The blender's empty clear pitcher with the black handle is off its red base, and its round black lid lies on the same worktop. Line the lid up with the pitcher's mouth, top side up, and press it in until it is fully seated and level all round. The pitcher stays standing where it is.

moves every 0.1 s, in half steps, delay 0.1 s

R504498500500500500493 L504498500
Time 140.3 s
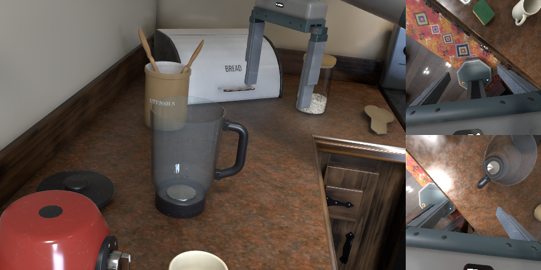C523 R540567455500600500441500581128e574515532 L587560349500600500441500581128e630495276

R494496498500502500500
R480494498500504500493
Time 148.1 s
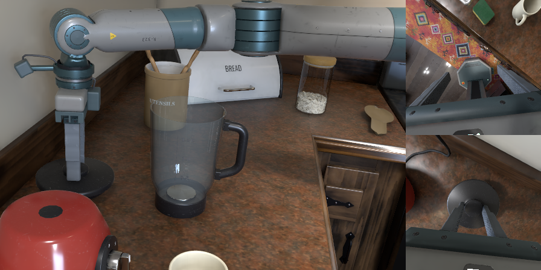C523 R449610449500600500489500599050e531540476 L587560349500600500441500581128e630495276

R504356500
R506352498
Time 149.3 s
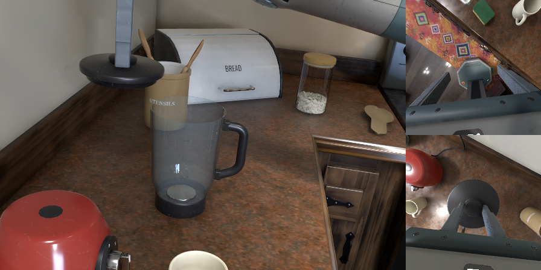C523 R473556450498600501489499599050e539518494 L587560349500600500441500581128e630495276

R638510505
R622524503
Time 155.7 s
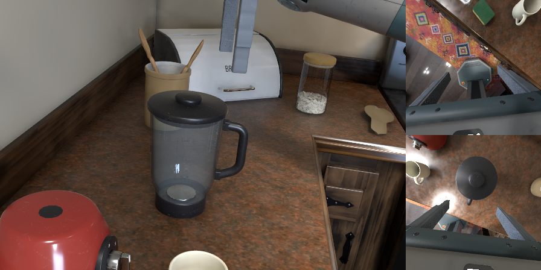C523 R518552453500600500489500599128e557522519 L587560349500600500441500581128e630496276

done
